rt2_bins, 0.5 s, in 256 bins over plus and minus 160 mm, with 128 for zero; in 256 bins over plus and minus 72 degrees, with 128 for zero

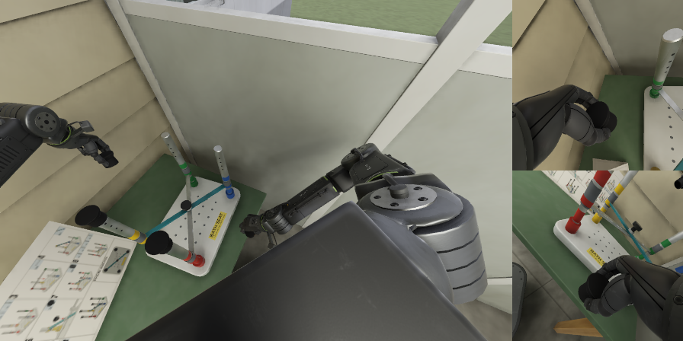R 293 -111 113, 0 0 -100, 67 74 0, 28, tips 13 19 104, 20 60 105, 5 60 105, -8 36 47, -19 35 43. L 651 214 397, -29 -4 -96, -96 6 29, 29, tips 12 -19 104, 20 -61 105, 5 -61 105, -9 -36 47, -18 -35 42. Base. Camera 119 -38 831, 49 -28 -83, -49 -87 0

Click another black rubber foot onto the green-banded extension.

0 128 129 128 128 128 128 212 128 128 128 128 128 128 128 128 128 128 128 128 128 128 128 127 130 128 128 128 128 212 128 128 128 128 128 128 128 128 128 128 128 128 128 128 128 131 124 128
